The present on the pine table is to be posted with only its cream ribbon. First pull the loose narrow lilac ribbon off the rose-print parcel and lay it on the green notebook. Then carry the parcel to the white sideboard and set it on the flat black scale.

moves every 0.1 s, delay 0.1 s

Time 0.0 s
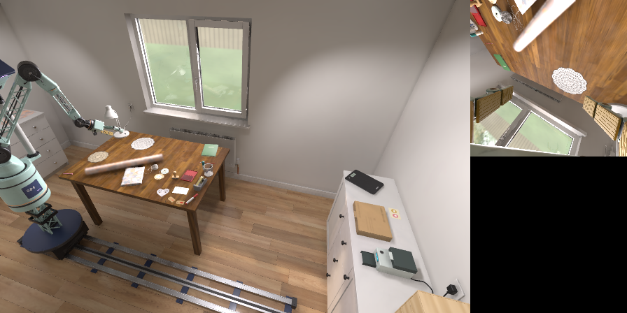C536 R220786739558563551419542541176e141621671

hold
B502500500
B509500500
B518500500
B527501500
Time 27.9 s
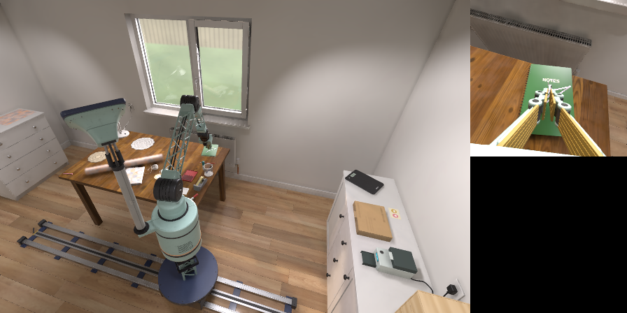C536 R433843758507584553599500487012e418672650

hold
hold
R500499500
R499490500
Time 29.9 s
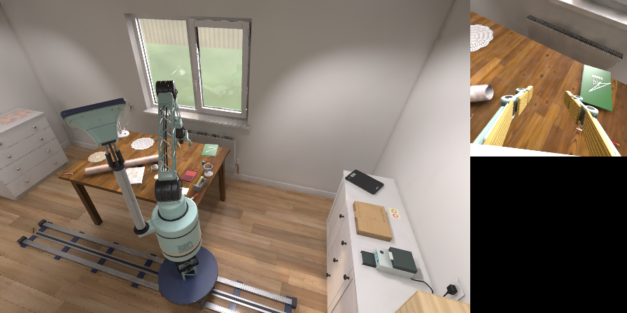C536 R375815725495585553599499510088e387638627

R454502474499493501500
R453502474499493501500
R454503474499492501500
R454503473499492501500
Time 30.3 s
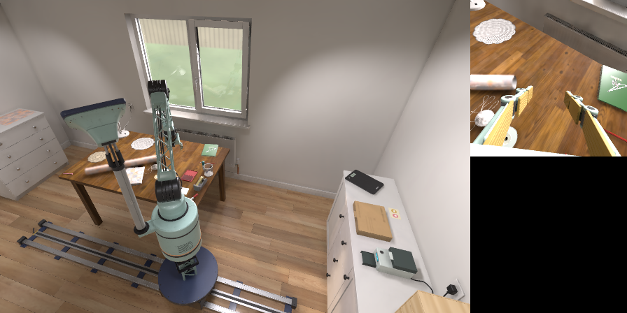C536 R355816713491585551598499520088e375636623

R454503473498492501500
R454502474498492501500
R454503474499492501500
R454503473499492501500
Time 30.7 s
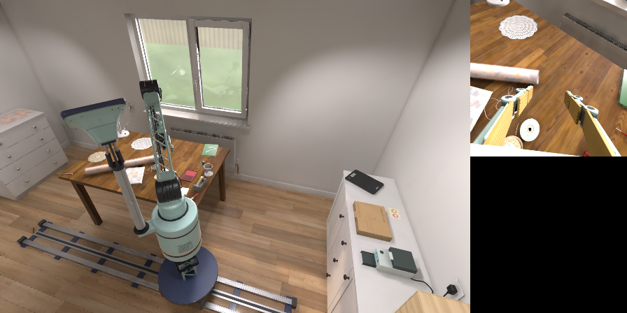C536 R336817702485586549595499531088e364635619

R454503474499492501500
R455503474499492501500
R454503473499492501500
R454502473499492501500
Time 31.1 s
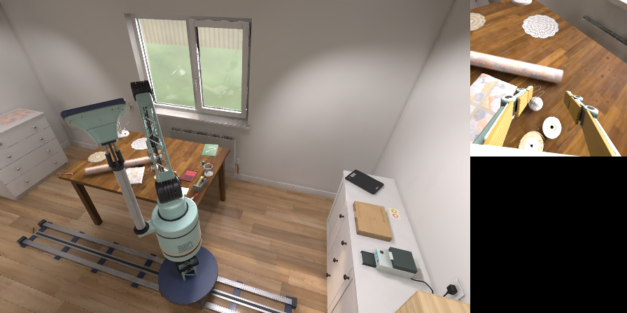C536 R316818690480586547591499541088e351635614

R455502474499492501500
R455503474499492501500
R455503474499492501500
R454502474499492501500
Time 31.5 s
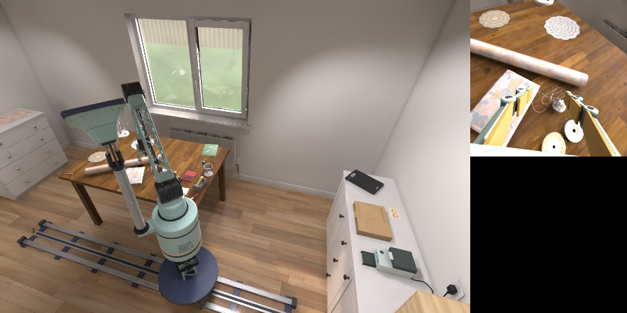C536 R296819679475586544586499551088e339635608

R455502474499492501500
R456502474499492501500
R461502477499492501500
R470502482499494501500
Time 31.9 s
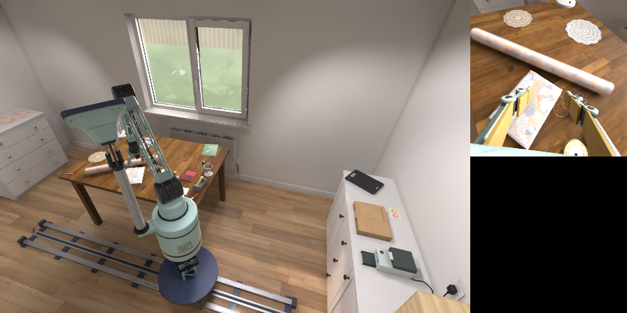C536 R277820668471587541580499560088e328636602

R479501488499496501500
R489500495
R497500499
hold
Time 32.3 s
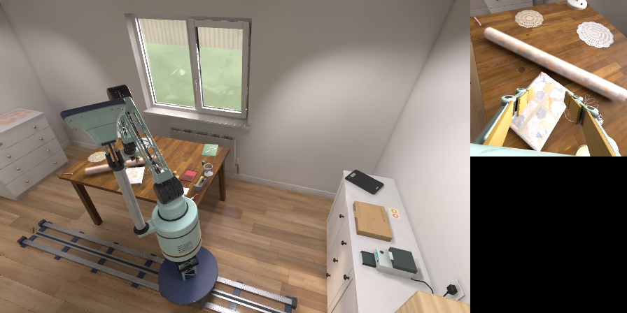C536 R269821663469587539577499563088e322637598

hold
R498509503
R496520505
R493532507
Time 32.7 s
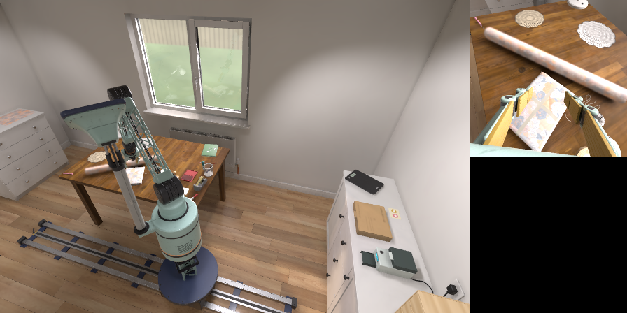C536 R269823664468587538577500564088e322638599

R493537507
R494534506
R496528503
R498521501
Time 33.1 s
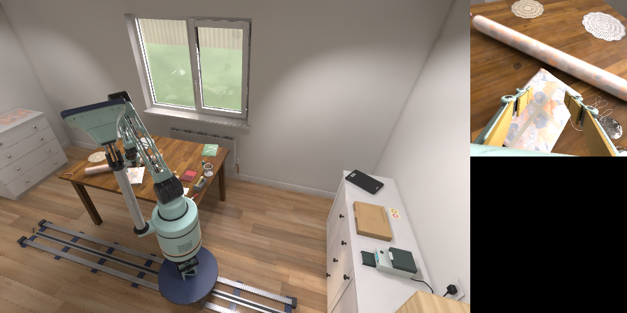C536 R266838667468587538577500564088e315650607

R499518500
R499510493500501500500
R497504485500502500500
R494504476500504500500
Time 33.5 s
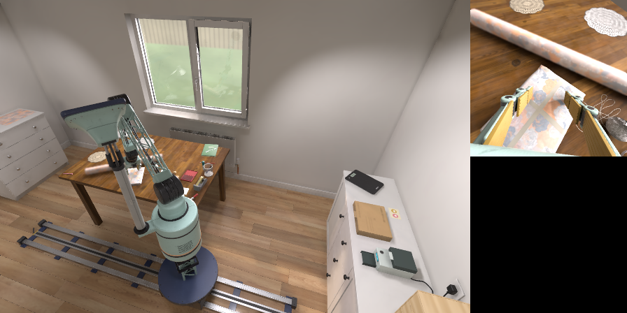C536 R265843665468587539578500563088e312656610

R492504470500506499497
R491504466500506499509
R492504465499506499500
R492504465499506499500
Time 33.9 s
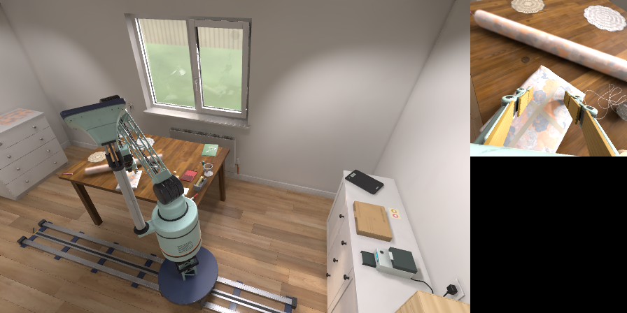C536 R262843652471586542582500557086e304655602

R491504465498506499500
R491504466498506499500
R492504470499506499500
R494504476499505499500
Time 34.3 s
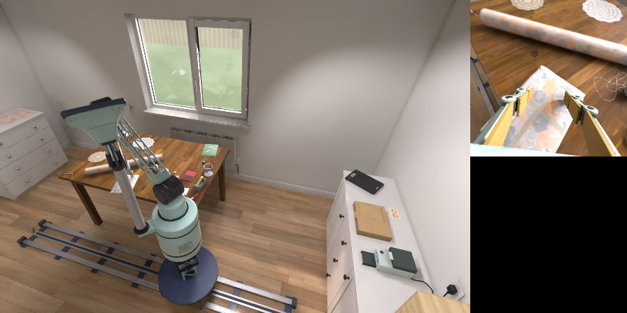C536 R258843638475586544587500548088e295654590

R496503483499503499500
R498498491501501496500
R499491496503499493500
R499483496506498491500
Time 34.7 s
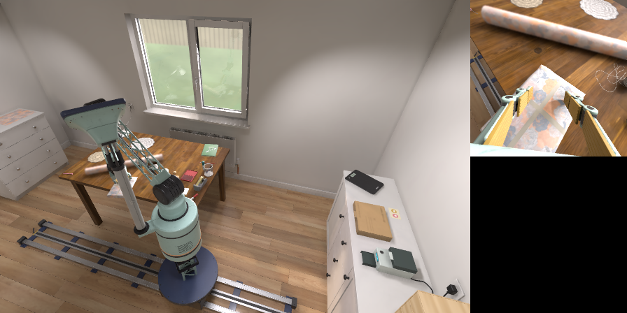C536 R256842632480586546589496545087e290653583

R500477494508498489476
R500481486509497487500
R500490476510496485500
R499496469511495485500
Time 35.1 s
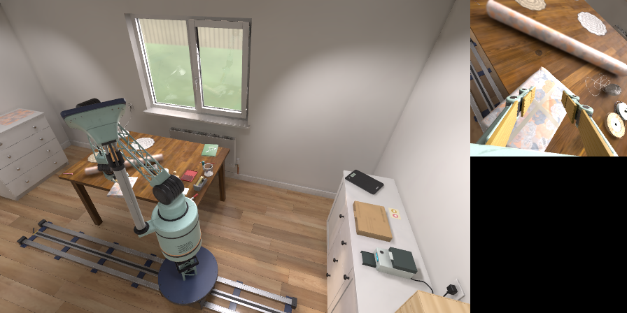C536 R256834628491583555585477548067e287649572

R499499467512494485500
R500500468512494485500
R500501468512494485500
R499500468513494485500
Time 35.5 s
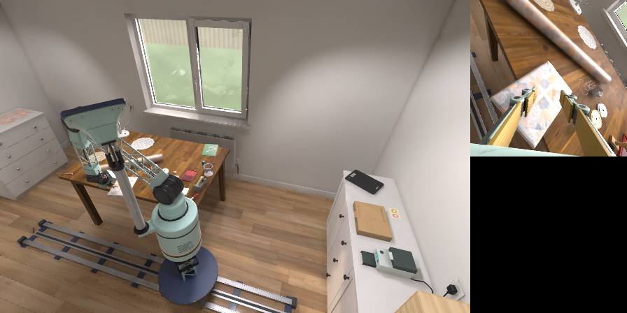C536 R256834614502574567572453550063e275654554

R499500468513494486500
R499500468513494486500
R499499469513494487500
R498500469513494487500
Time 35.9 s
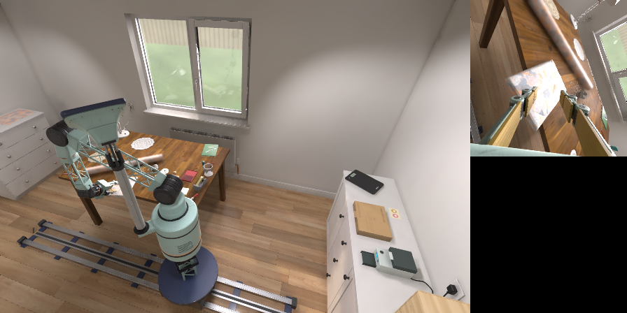C536 R255834601508560580555431546063e262664534

R498500469513494487500
R499501469513494487500
R499502469513493488500
R498505470514493488500
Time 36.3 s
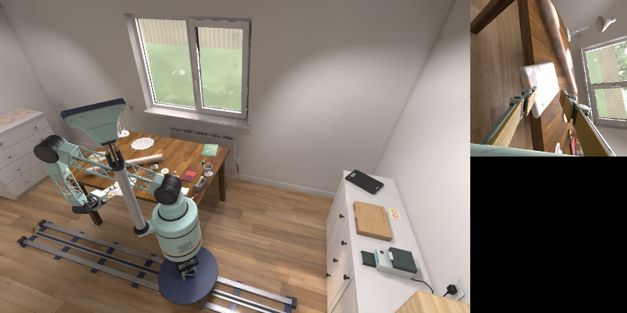C536 R255833587510543590536414537063e252677514

R498511472514493488500
R499519478515494489500
R500525486515495489500
R499530494514496489500
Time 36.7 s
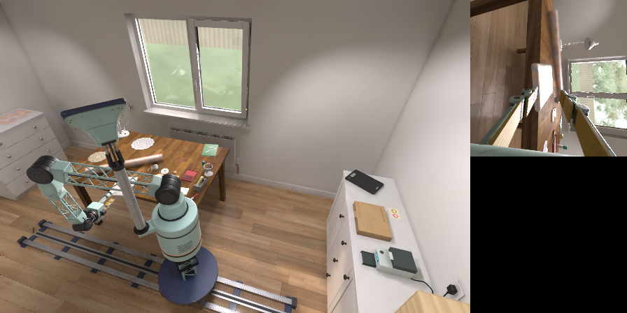C536 R254839577507522597518404521063e244698495

R500530500514498490500
R500527504512498491500
R499520504509498493500
R500511503505498496500
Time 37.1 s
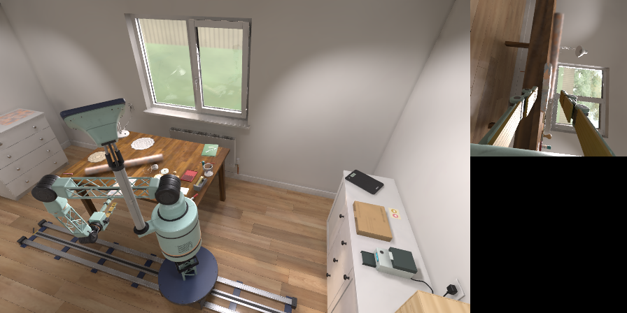C536 R254851577507503600502400503063e238729491

hold
hold
hold
hold
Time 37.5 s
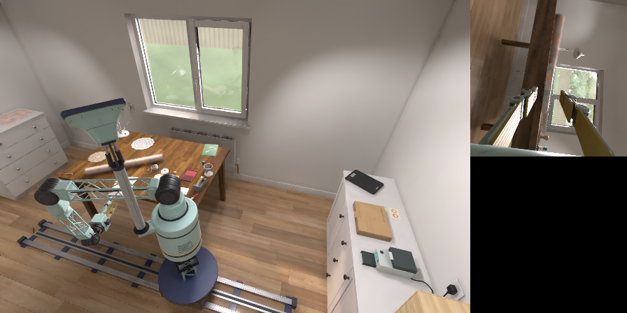C536 R254853577505499600500400499063e237736491

R501501508
R501501518500500500489
R501501527
R501501529
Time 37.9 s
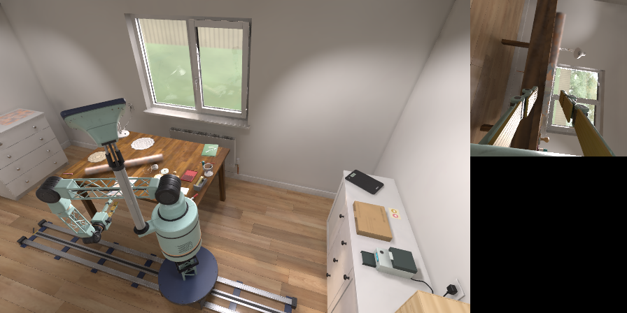C536 R254853582505500600500400500057e237736495

R502501530
R502500529
R501499524
R500500519
